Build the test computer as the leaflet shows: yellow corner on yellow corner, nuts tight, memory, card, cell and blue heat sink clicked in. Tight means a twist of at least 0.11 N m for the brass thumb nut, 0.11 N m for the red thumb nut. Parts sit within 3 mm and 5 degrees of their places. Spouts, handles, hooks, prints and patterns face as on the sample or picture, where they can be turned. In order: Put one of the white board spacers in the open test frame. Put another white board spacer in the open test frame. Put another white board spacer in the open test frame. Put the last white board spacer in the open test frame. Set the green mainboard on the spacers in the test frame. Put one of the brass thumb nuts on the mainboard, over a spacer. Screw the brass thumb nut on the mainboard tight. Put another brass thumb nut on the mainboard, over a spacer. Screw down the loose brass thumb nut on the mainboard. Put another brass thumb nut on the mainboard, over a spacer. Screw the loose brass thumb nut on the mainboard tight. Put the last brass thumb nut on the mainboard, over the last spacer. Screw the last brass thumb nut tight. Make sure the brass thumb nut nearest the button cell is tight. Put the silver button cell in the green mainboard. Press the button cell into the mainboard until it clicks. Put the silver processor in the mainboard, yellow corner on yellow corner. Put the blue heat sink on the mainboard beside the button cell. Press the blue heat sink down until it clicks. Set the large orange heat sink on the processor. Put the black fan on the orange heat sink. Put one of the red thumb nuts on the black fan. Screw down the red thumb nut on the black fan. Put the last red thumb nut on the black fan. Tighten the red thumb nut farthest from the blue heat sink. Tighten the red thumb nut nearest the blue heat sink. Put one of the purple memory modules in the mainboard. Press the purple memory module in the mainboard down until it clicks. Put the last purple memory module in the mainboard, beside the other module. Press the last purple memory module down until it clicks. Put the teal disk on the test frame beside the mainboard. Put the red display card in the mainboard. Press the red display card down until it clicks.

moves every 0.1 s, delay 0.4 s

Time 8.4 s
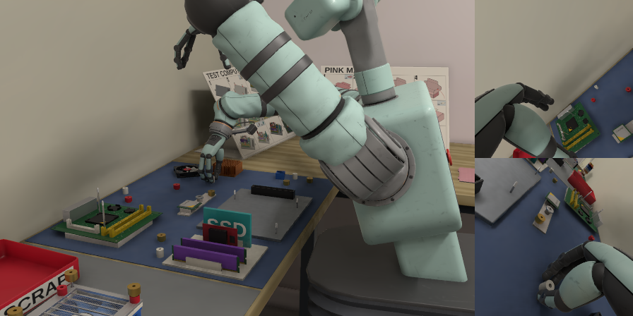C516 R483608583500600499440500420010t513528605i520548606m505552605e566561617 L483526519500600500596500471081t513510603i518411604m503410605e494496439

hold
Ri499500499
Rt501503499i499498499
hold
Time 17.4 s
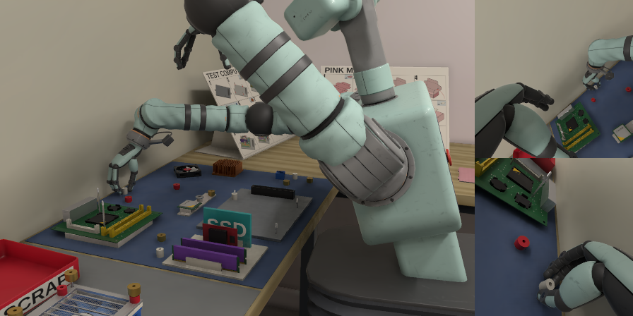C516 R428609561500600500421500438011t513528604i520553605m506550605e517568585 L483526518500600500596500471081t513510603i518411604m503410605e494496439

Ri500493500
hold
Rt501506499i500498499m500498500
hold
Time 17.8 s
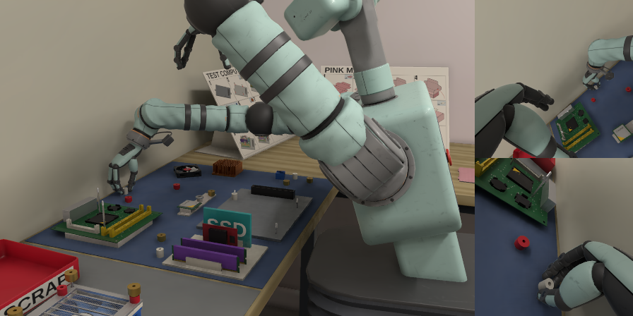C516 R428609561500600500421500438011t513526605i520549606m505550605e517568585 L483526518500600500596500471081t513510603i518411604m503410605e494496439

Rt501508498i499499498m500497499
Rt501505499i499497499
Ri499496499
Rm500499500
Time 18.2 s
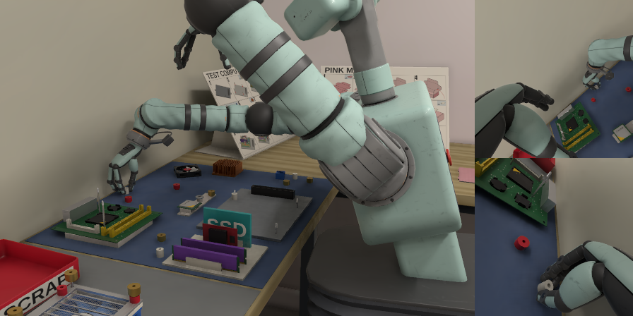C516 R428609561500600500421500438009t513527605i520548606m505549605e517568585 L483526518500600500596500471081t513510603i518411604m503410605e494496439

hold
R502497499500501500500
R502490498e499493500
R505481496
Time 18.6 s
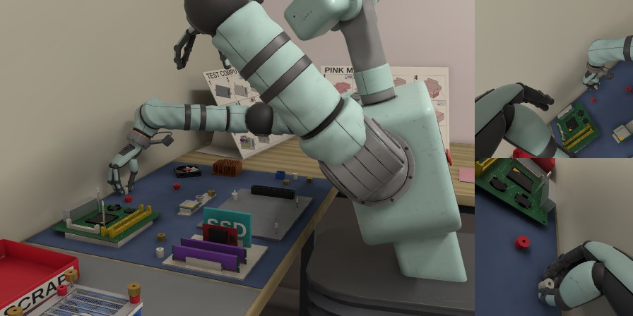C516 R428609561500600500421500438008t513528605i520549606m506548605e517568585 L483526518500600500596500471081t513510603i518411604m503410605e494496439

R516477486500502500500
R528478474500503500500
R537484465500504500500
R542490460500505500500
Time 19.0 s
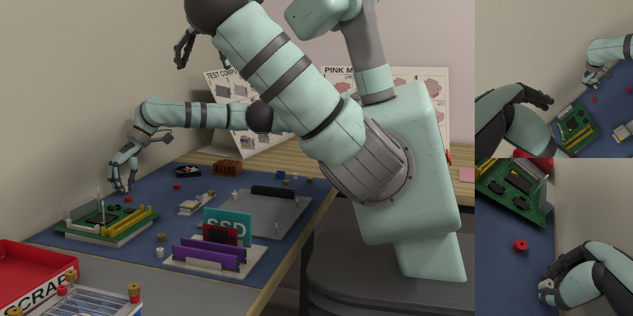C516 R429604559500600500420500440008t513528605i520549606m506548605e518565587 L483526518500600500596500471081t513510603i518411604m503410605e494496439

R543493458499506500500
R543493457499506499500
R544493457499506499500
R544493457500507499500
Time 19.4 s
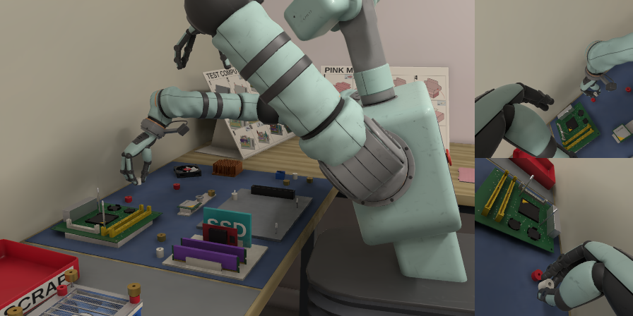C516 R443598546499600500417500445008t513528605i520549606m506548605e525562596 L483526518500600500596500471081t513510603i518411604m503410605e494496439

R544492457500507499500
R543493458499506499500
R540498461499504499500
R535503466500503499500
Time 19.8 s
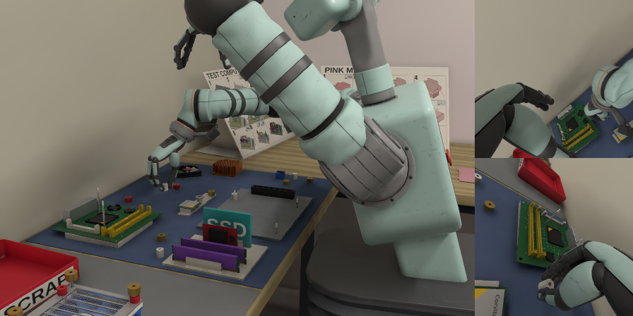C516 R465595526500600500411500455008t513528605i520549606m506548605e527557598 L483526518500600500596500471081t513510603i518411604m503410605e494496439

R524508476500502500500
R513511487500501500500
R506508495
hold
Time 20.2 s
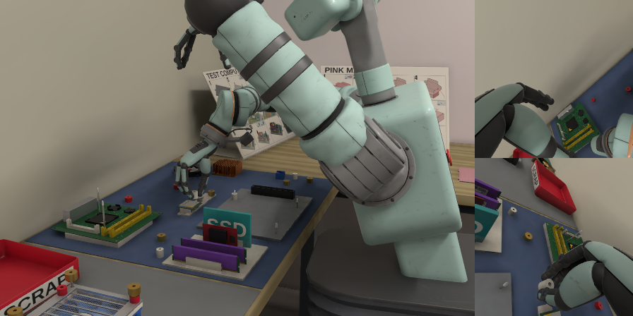C516 R480596511500600500408500460008t513528605i520549606m506548605e522553593 L483526518500600500596500471081t513510603i518411604m503410605e494496439

R501499499
hold
hold
R501500500
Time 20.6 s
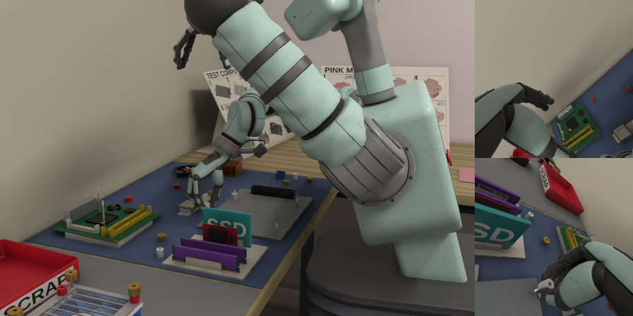C516 R483599508500600500408500461008t513528605i520549606m506548605e520555590 L483526518500600500596500471081t513510603i518411604m503410605e494496439

R501501500500500501500
R501502499
R501504499
R501506499
R501508499
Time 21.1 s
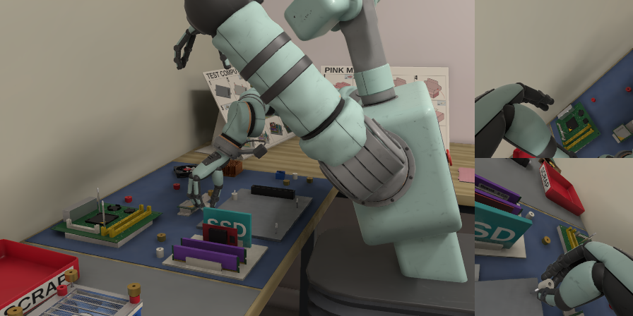C516 R483600508499600499408499461008t513528605i520549606m506548605e520555591 L483526518500600500596500471081t513510603i518411604m503410605e494496439

R501509499
R501508499
R501506499
R501504500
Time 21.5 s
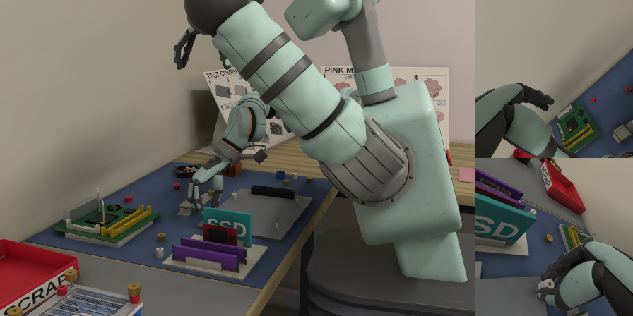C516 R483603508499600500408499461008t513528605i520549606m506548605e520558590 L483526518500600500596500471081t513510603i518411604m503410605e494496439

hold
hold
R501499499
hold
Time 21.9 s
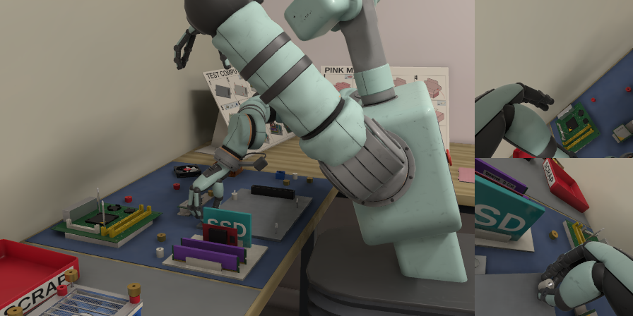C516 R483607508499600499408499461008t513528605i520549606m506548605e520561590 L483526518500600500596500471081t513510603i518411604m503410605e494496439

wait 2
Rt501502499i500498499
Rt500501500i500499500m500499500
Rt500499500i500501500m500501500
Rt500498500i500502500m500502500
Rt500498500i500503500m500503500
Rt500497500i500503500m500504500
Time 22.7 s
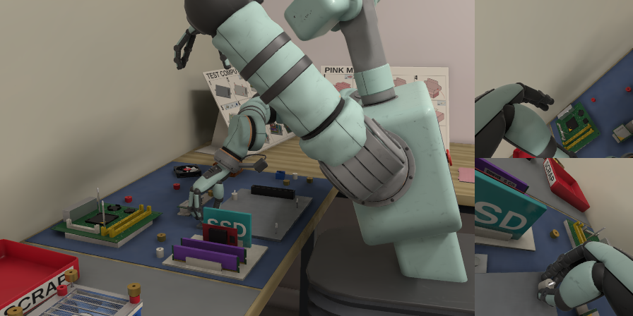C516 R483607508499600499408499461008t513528604i520549606m506548605e520561590 L483526518500600500596500471081t513510603i518411604m503410605e494496439

Rt500493500i500509500m500508500
Rt500495500i500507499
hold
hold
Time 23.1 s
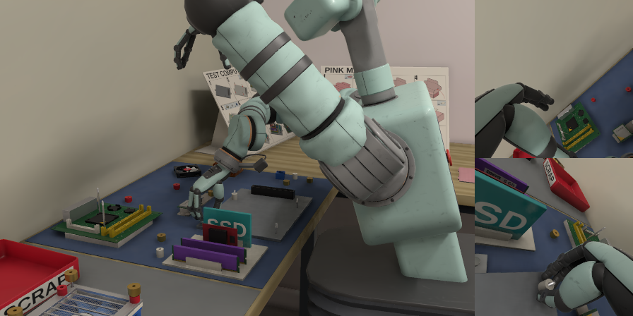C516 R483607508499600499408499461012t513526605i520551606m506550605e520561590 L483526518500600500596500471081t513510603i518411604m503410605e494496439

Rm500501500
hold
hold
hold
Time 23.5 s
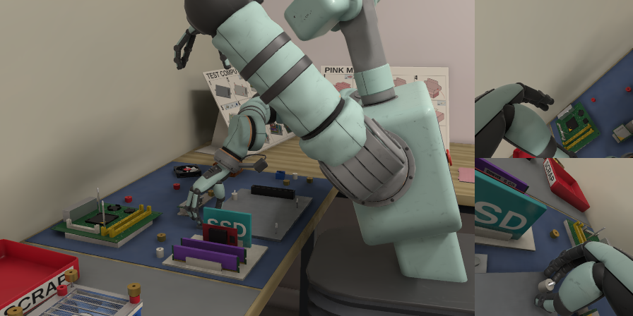C516 R483607508499600499408499461025t512521605i520558605m506557605e520561590 L483526518500600500596500471081t513510603i518411604m503410605e494496439

hold
R501497499
R501493499
R501486500
R498479494
R492474484500497500500
R485477473500494500500
R479486461500492500500
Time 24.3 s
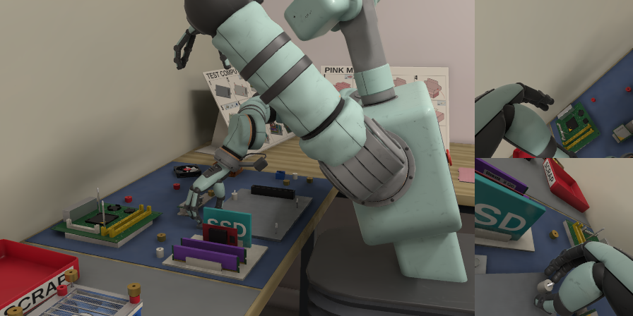C516 R483605508499600499408499461025t512520605i520559605m506558605e520559591 L483526518500600500596500471081t513510603i518411604m503410605e494496439

R475492454500490500500
R474496452500489500500
R476500454500490500500
R479504460499492501500
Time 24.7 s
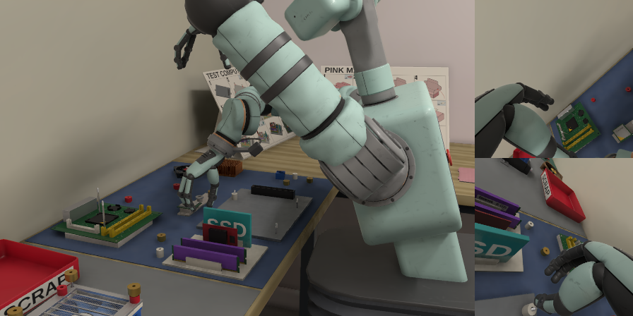C516 R478596499500600500410499456025t512520605i520559605m506558605e513554580 L483526518500600500596500471081t513510603i518411604m503410605e494496439

R484509471499495501500
R491513484500497501500
R497511493
R500504498
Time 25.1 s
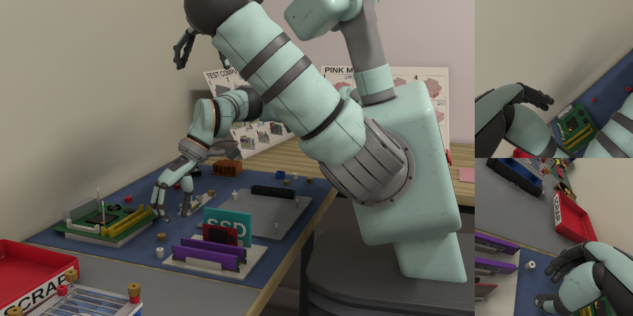C516 R466596477501600500419501441025t512520605i520559605m506558605e505556562 L483526518500600500596500471081t513510603i518411604m503410605e494496439

hold
R501499500499500500500
hold
hold
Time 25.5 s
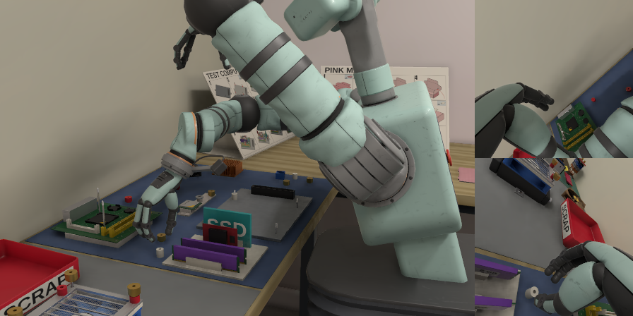C516 R463600472500600500421501439025t512520605i520559605m506558605e504559557 L483526518500600500596500471081t513510603i518411604m503410605e494496439

hold
hold
R502498501
hold
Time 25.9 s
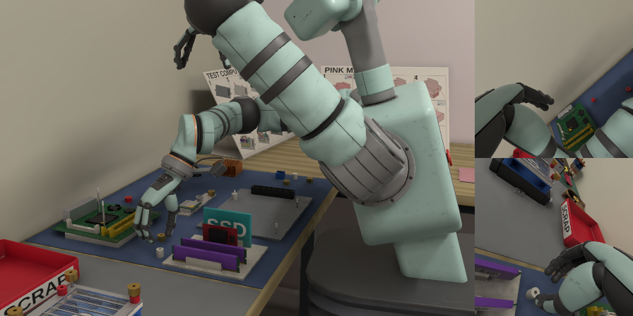C516 R463600472500600499421500439025t512520605i520559605m506558605e504560557 L483526518500600500596500471081t513510603i518411604m503410605e494496439

hold
R501499500
hold
R501500500
R501506500
R501512500
R501512500
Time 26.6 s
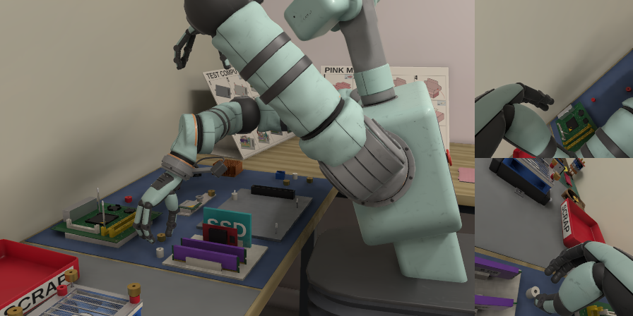C516 R463600472500600499421500439025t512520605i520559605m506558605e504560558 L483526518500600500596500471081t513510603i518411604m503410605e494496439

R501511500
R501509500
R501506500
hold
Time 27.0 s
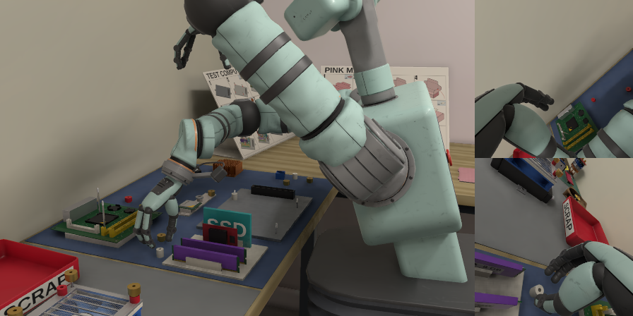C516 R463604472501600499421500439025t512520605i520559605m506558605e504563558 L483526518500600500596500471081t513510603i518411604m503410605e494496439

hold
hold
Rt500506500i500496500m500496500
hold
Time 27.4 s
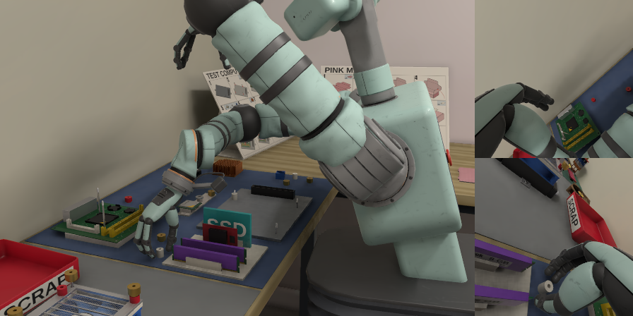C516 R463608472501600499421500439025t512520605i520559605m506558605e505565558 L483526518500600500596500471081t513510603i518411604m503410605e494496439

Rm500495500
Rt500505500i500496500m500495500
Rt500505500i500496500m500495500
Rt500505500m500495500
Rt500505500i499496500m500495500
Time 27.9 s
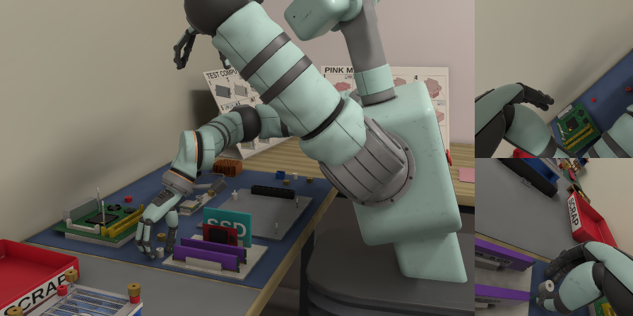C516 R463608472501600499421500439017t513525605i520555605m506554605e505565558 L483526518500600500596500471081t513510603i518411604m503410605e494496439

Rt500500499i499496501m500501500
Ri500496500
Rt500506498i500499499m499497499
Rt500508499
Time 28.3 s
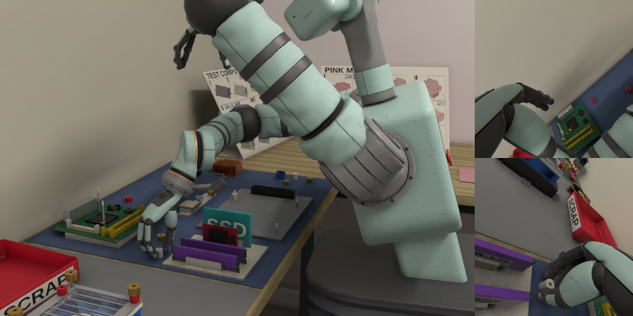C516 R463608472500600499421500439009t513529605i520551605m506550605e505565558 L483526518500600500596500471081t513510603i518411604m503410605e494496439

hold
Rt500506499m500497499
Rt500505499i499499500
hold
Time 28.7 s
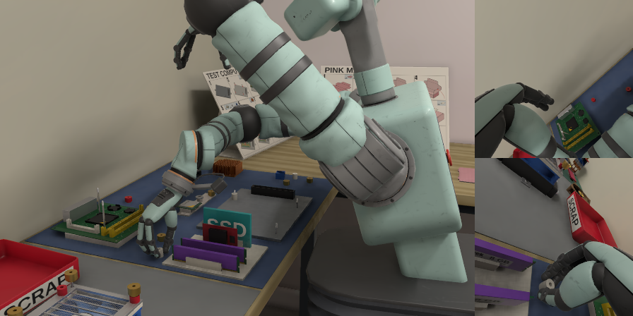C516 R463608472500600499421500439008t513529604i520549605m505550605e505565558 L483526518500600500596500471081t513510603i518411604m503410605e494496439

hold
R502490500500498500500
R503479501500496500500
R510467504500491500500
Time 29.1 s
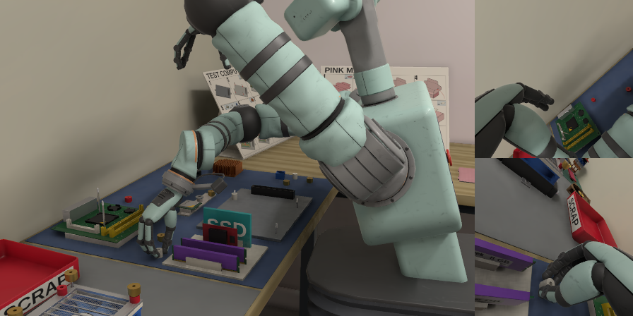C516 R463608472500600499421500439007t513531605i520551605m505550606e505565558 L483526518500600500596500471081t513510603i518411604m503410605e494496439

R519459507500484500500
R531462511500477500500
R542470515500472500500
R546481517500469500500
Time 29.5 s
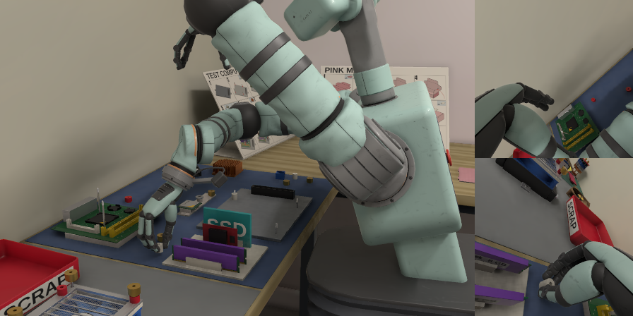C516 R464602473501600500424500435007t513531605i520551605m505550606e505560560 L483526518500600500596500471081t513510603i518411604m503410605e494496439

R546489517500469499500
R546494517500469499500
R547499517500469499500
R549503517500469499500
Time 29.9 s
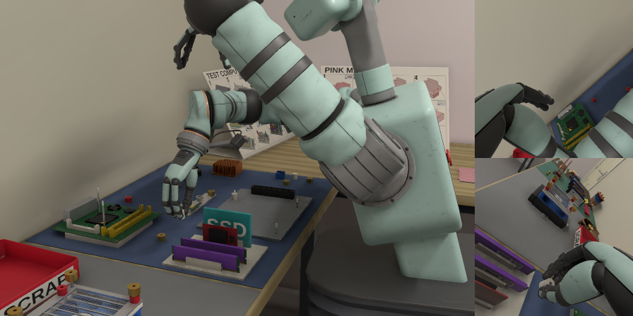C516 R479588478499600500452499412007t513531605i520551605m505550606e508556571 L483526518500600500596500471081t513510603i518411604m503410605e494496439

R550507518500470499500t499504498m500496498e510519514
R547514517500473499500e511523513
R541521514501478499500e510524509
R527523509501485499500e508522505
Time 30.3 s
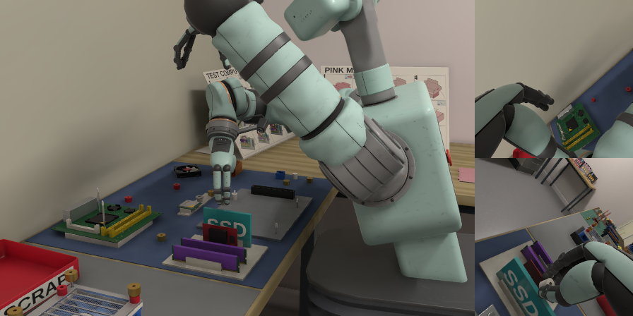C516 R499587486499600499497499400007t513531605i520551605m505550606e513560580 L483526518500600500596500471081t513510603i518411604m503410605e494496439

R513520504500491499500
R505511501
R503503499
hold
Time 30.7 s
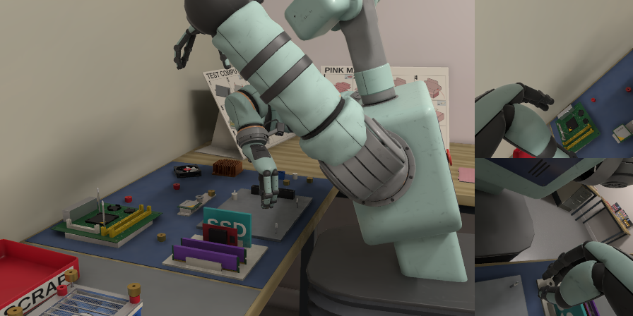C516 R518595494500600499535499406007t513530605i520550605m505549606e517570584 L483526518500600500596500471081t513510603i518411604m503410605e494496439

hold
R501500499498500500500
R501502499496500501500
R502504500497500501500
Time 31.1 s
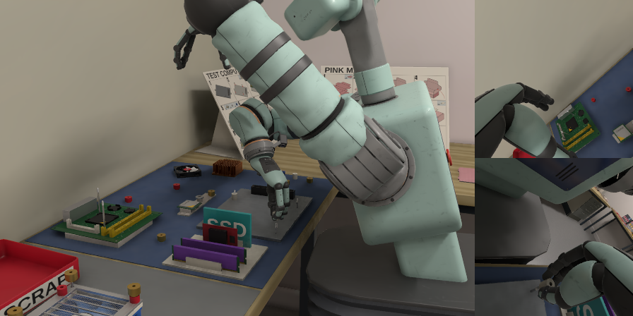C516 R519599494501600499538499408007t513530604i520550605m505549606e518573584 L483526518500600500596500471081t513510603i518411604m503410605e494496439

R502505500
R501507499
R501508499
R501508499
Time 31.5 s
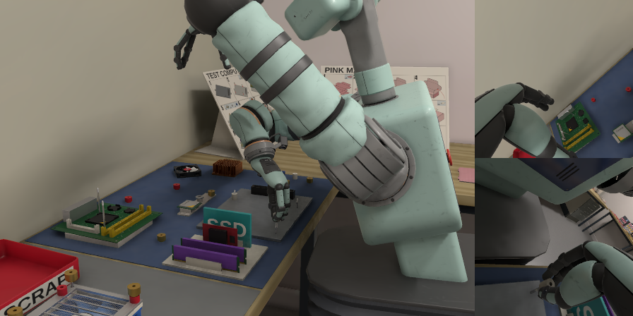C516 R520600494500600495538496408007t513530604i520550605m505549606e519576585 L483526518500600500596500471081t513510603i518411604m503410605e494496439

R501508499
R501507499
R501504500
R501501500
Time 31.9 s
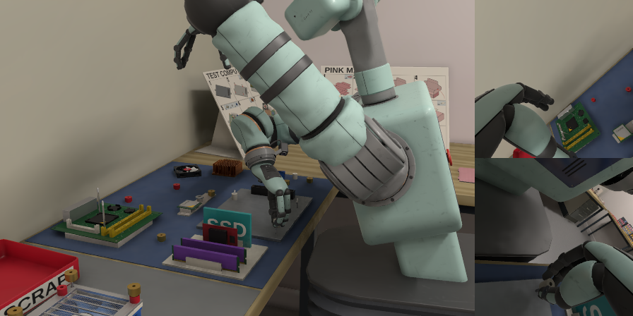C516 R520604494500600495538495408007t513530605i520550605m505549605e520579585 L483526518500600500596500471081t513510603i518411604m503410605e494496439

hold
hold
hold
hold
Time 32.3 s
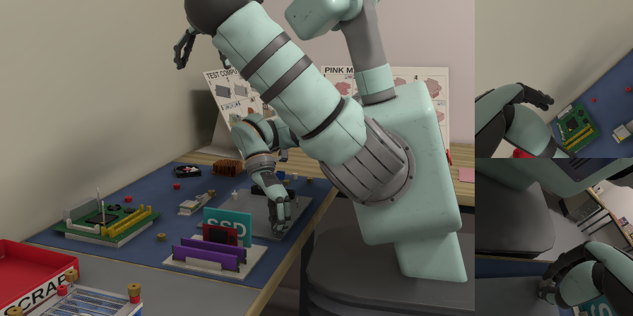C516 R520606494500600495538495408007t513530604i520550605m505549605e521580585 L483526518500600500596500471081t513510603i518411604m503410605e494496439

Rt500502500m500498500
Rt500499500i500499500m500499500
Ri500501500m500501500
Rt500498500i500502500m500502500
Rt500498500i500503500m500503500
Rt500497500i500504500m500503500
